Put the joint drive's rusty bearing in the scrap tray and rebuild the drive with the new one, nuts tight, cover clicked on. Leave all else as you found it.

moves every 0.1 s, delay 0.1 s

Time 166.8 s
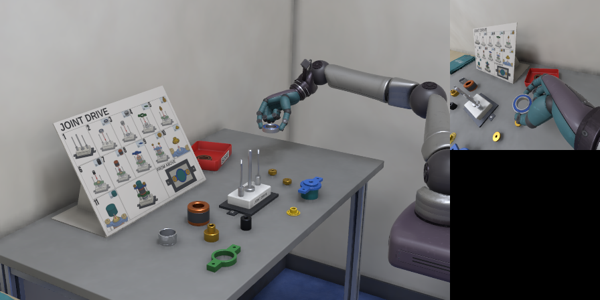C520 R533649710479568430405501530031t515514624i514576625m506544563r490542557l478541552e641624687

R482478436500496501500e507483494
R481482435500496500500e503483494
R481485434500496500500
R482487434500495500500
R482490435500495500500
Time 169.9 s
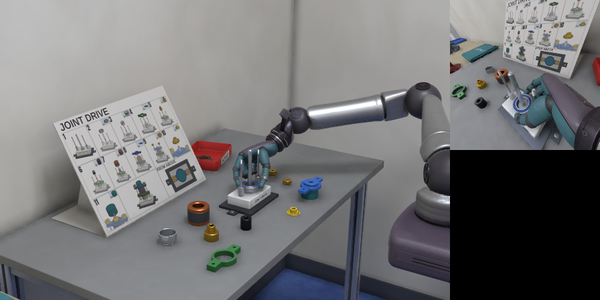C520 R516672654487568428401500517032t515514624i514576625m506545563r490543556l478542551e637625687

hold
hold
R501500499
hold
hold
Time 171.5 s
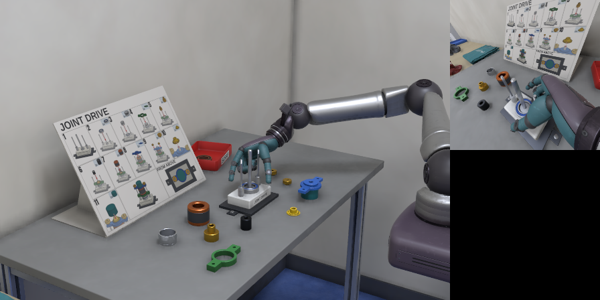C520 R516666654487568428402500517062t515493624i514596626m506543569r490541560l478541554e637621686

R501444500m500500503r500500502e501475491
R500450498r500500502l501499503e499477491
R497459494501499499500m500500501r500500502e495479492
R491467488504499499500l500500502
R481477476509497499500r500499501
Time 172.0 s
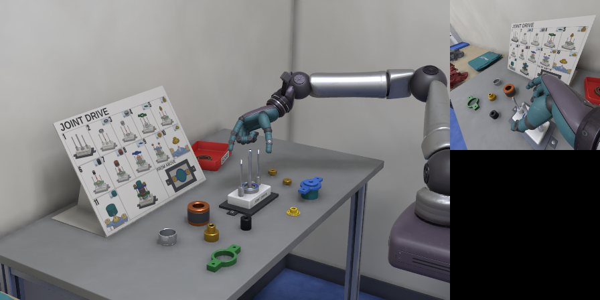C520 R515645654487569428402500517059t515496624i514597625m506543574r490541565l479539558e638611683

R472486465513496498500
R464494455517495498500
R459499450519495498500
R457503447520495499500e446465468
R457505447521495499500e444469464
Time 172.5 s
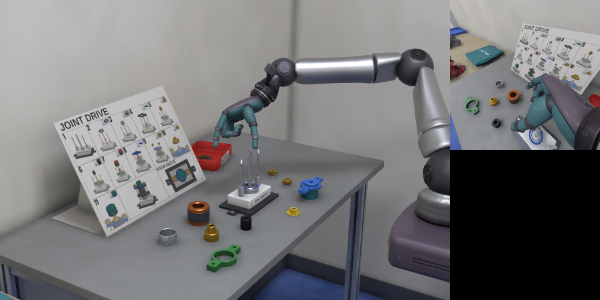C520 R504640641494581441401501512059t515496624i514597625m506543574r490540566l478539560e623597676

R458508447521495499500e444473461
R458508447521495499500e444476456
R459511447520495500500e444480454
R459514448520495500500e445486452
R460520449520496501500e446493452
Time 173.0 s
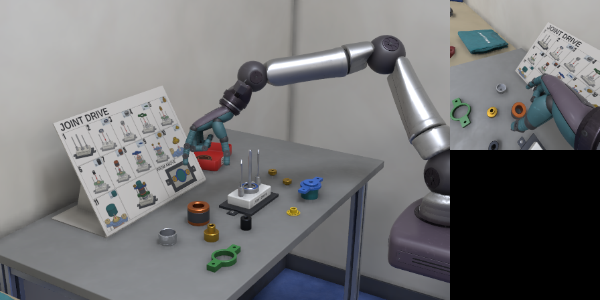C520 R486644621500594466400501504059t515496624i514597625m506543574r490540566l478539560e600586660

R462527451519496501500
R465535456518496501500
R470541462515496501500
R477545471512497501500
R485546480508498501500
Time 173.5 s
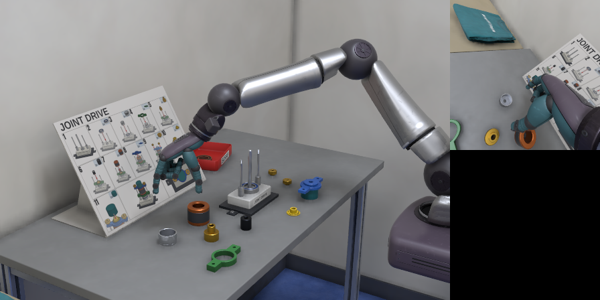C520 R470656603501600492400501498059t515496624i514597625m506543574r490540566l478539560e578586642

R492541488505499501500
R496535494
R499525497502500501500e490509496
R500517499
R501509500
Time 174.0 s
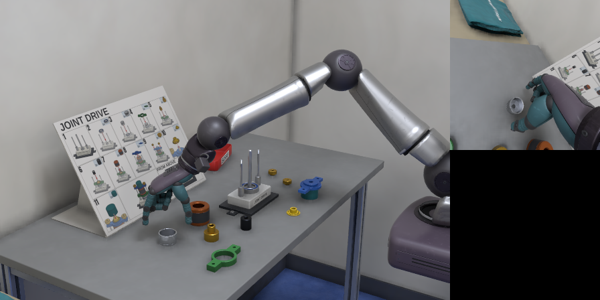C520 R465672597500600500400500496059t515496624i514597625m506543574r490540566l478539560e569591635

hold
hold
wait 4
R502498501
hold
hold
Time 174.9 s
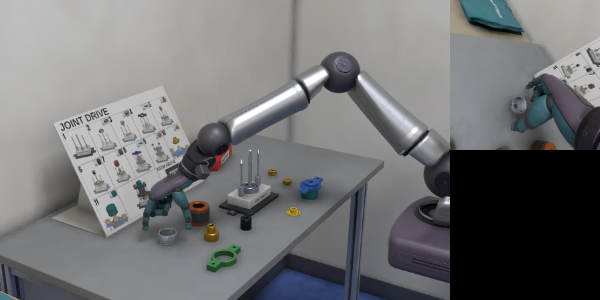C520 R465674597500600500400500496059t515496624i514597625m506543574r490540566l478539560e569592635

R502499501
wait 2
Ri501501500m500500501
Rt500498500i503503500m499501512
Rt500495500i506506500m499512533
Rt500493499i507507499m499542547
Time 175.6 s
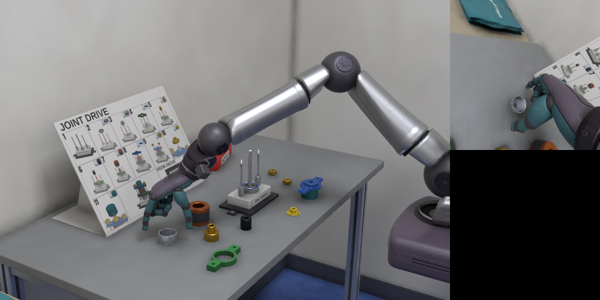C520 R465674598500600500400500496061t515495624i516599625m506543582r490540566l478539560e569591635

Rt500494499i506505499m501555538
Rm501549517
Rm501528502
hold
hold
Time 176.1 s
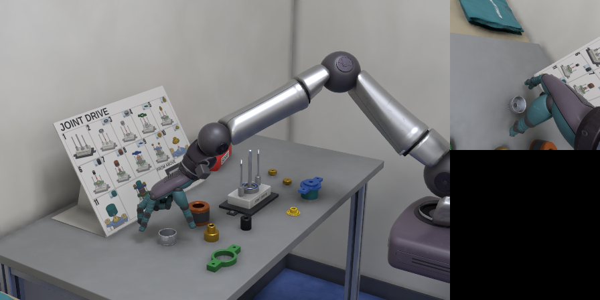C520 R465674598500600500400500496096t515488623i523606624m506604626r490540566l478539560e569591635

R502506500t500511501i500488501m500489500
R502513501t500516501
R502515501t500515501i500488500m500489500
R501511501t500512500i500490500m500489500
Rt500513500i500489500m500488500
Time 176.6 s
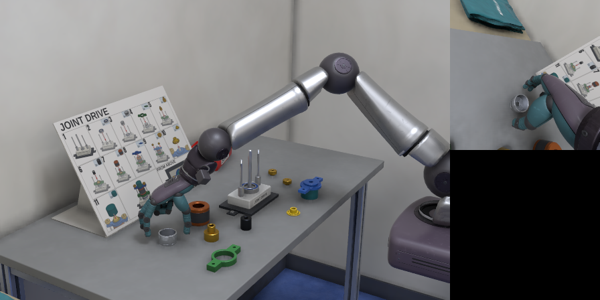C520 R465678598500600500400500496074t515503624i523592625m506594626r490540566l478539560e568592635

Rt500513500i500488500m500488500
Rt500512500i500489500m500488500
Rt500510500i500488500m500488500
Rt500499500i500499500m500499500
Rt501502499i500499499m500500499r500500499l501501499
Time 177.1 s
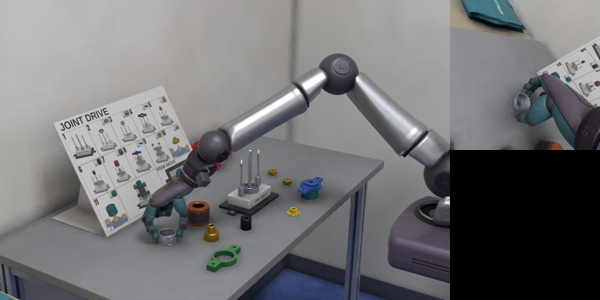C520 R465679598500600500400500496040t515520625i523574626m506575626r490540566l478539560e568593635

Rt501507498i500498499m500499498r500500497l501500497
Rt501512498i500493499m500493498l501501497
Rr500500497
R502498500i499493499r500500497l501500497
R502494500i499493499m500496500l500500498
R502488500r500500497l500500498
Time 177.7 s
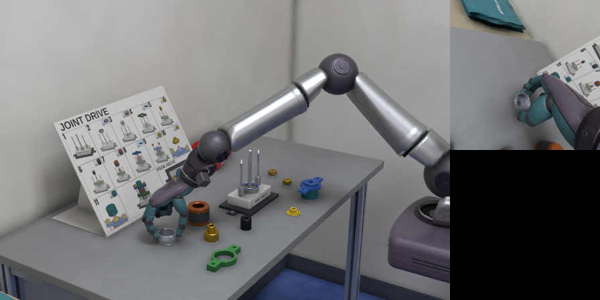C520 R465679598500600500400500496038t515521624i524574625m506574624r490540562l479540556e568593635

R502476501t500510498r500501497l500500498
R503464503t500506499i499495499m500498499l500501498
R507451507t500507499r500501498l500501498
R512443513t501508499m500497499r500501498l500501498e523483511
R520441521t501510498i500494499
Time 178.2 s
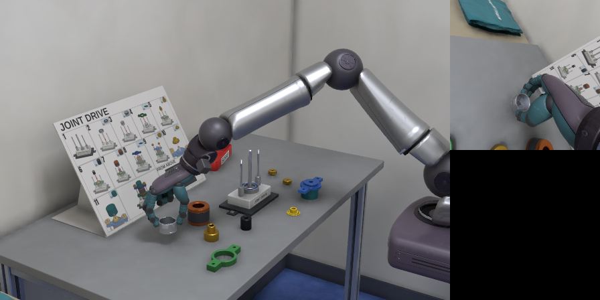C520 R466669598500600500400500496038t515521624i523574625m506574625r490541558l478540553e571589635

R526444528t501511498m500496499r500501499l500501499
R532451536i499493499
R537458540r499501499
R540466545e547482522
R543472547e549485522
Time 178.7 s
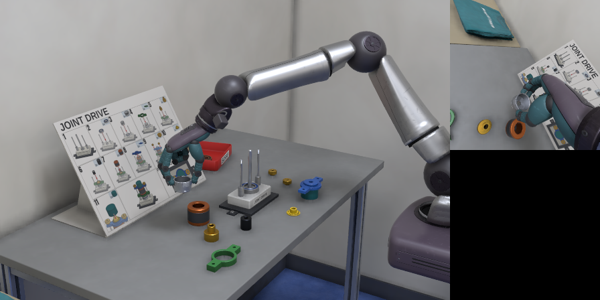C520 R476648610500600500400500496038t515521624i524574625m506573625r490542556l478542551e587580641

R544478549e550488522
R545482550e551490519
R546485550e550493517
R546487551e550496516
R545490550e548499515
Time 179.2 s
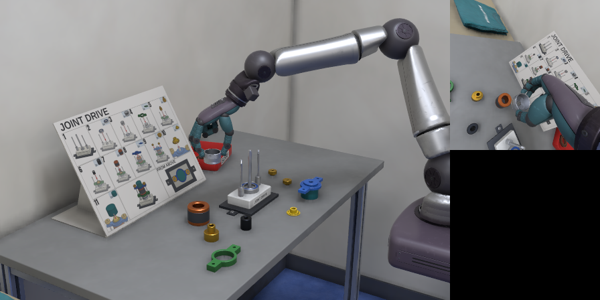C520 R494638629499600500400499496038t515521624i523574625m506573625r489542556l478542551e608574649

R543492547e545502514
R539496542e539504513
R534499537e533506512
R527505529
R520508522
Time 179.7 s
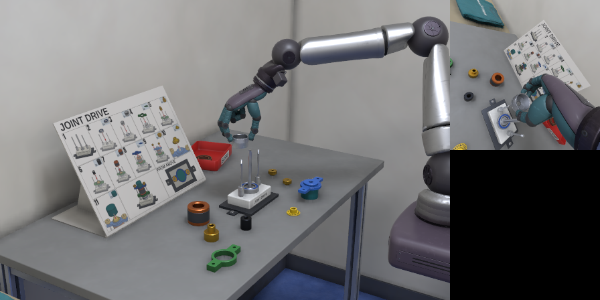C520 R511636648500600500400500496038t515521624i523574625m506573625r489542556l478542551e626574655

R513510513
R507508507
R503506502
hold
hold
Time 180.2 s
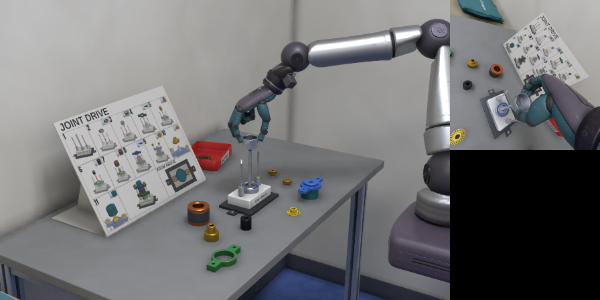C520 R516639654500600500400500496038t515521624i523574625m506573625r489542556l478542551e631576657

R501499499
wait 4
R501499499
hold
Rt502511498r500501500
hold
hold
R501501500
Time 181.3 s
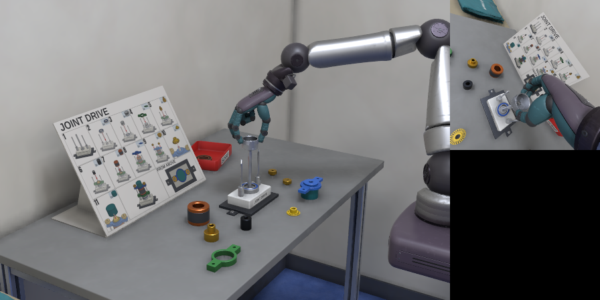C520 R516640654500600500400500496038t516521624i523574625m506573625r490543556l478542551e631576657

R502503500
R502507500
R502512499
R501519500
R501527499
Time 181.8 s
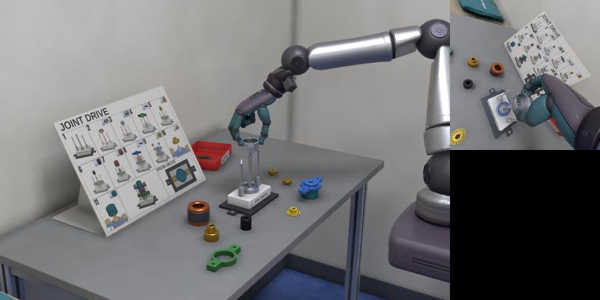C520 R516642654500600500400500496038t516521624i523574625m506573624r490543556l478542551e631576657

R501536499
R501541499
R501541499e490508509
R501536499e490508509
R501530500
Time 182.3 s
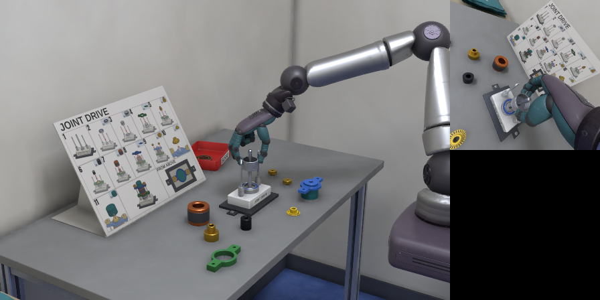C520 R516656654500600500400500496038t516521624i523574625m506573624r490543556l478542551e628578659

R501524500
R501517500
R501511499
hold
hold
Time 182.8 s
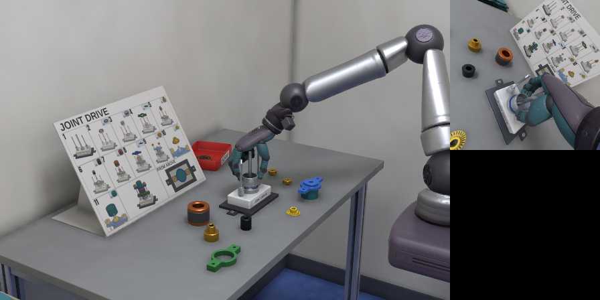C520 R516666654500600500400500496038t516521624i523574625m506573624r490543556l478542551e625580662

hold
hold
Rt500505500i500497500m500498500
Rt501500500i500499500m500499500
Rt500498500i500502500m500502500
R501498500t500496500i500504500m500504500
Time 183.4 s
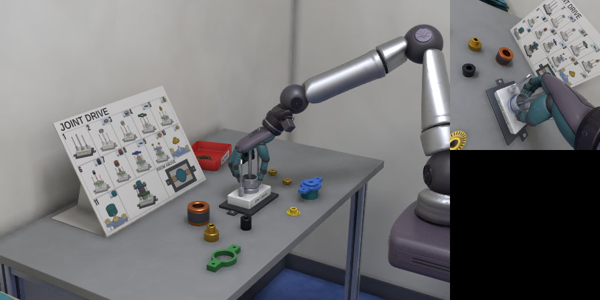C520 R516667654500600500400500496039t516520624i524574625m506574625r490543556l478542551e625580662

R501494500t500489500i500511500m500511500r500499502l500499501
R501488500t500478500i500521500m500523500r500500504l500500503
R501476500t500474499i500524499m500526500r500499504l500499503
R501465499i500517499l501497504
R501455500m500508500r500497504l501498505
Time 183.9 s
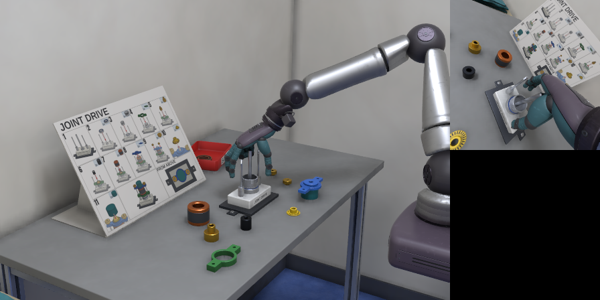C520 R516662654500600500400500496089t515495624i524599625m506600625r490542560l478541554e626580661

R501451500i500503500r500498504
R501453499i500501500r500499504e510495494
R500459496l501500502
R498468487r500500502
R496477475
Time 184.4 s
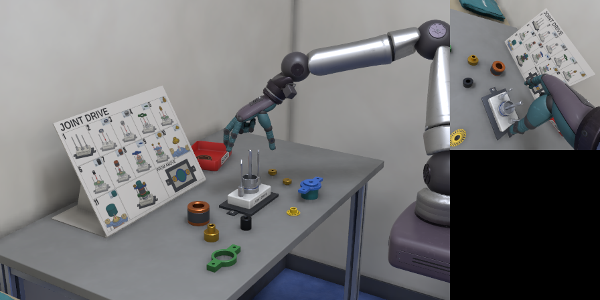C520 R516644653500600500400500496096t515490623i524604625m506604625r490540565l479539559e631577658

R492487459
R489494446
R488500437
R487504434e477484471
R487508433e475486471
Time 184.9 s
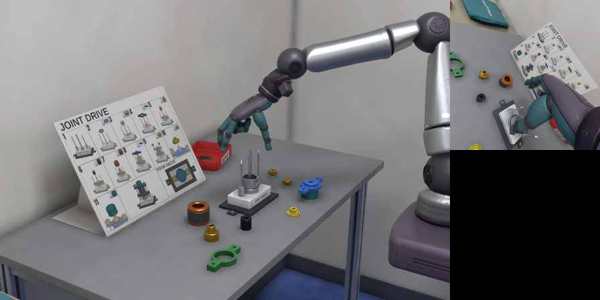C520 R512640635500600500400500496096t515490623i524604625m506604625r490540566l479539560e626571649

R487510433e472489472
R487512432
R488513433
R488516434
R488521436
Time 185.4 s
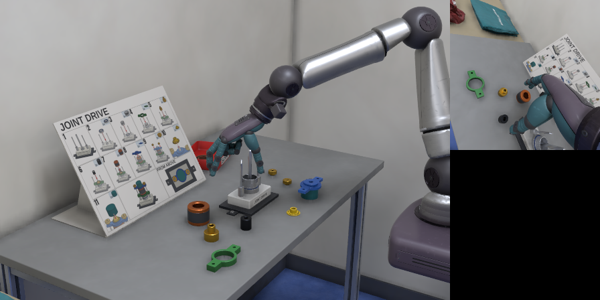C520 R506645607500600500400500496096t515490623i524604625m506604625r490540566l479539560e615566637

R488527438
R489533442e458507479
R491540449e458510481
R493544458e459512482
R496545469e465511481
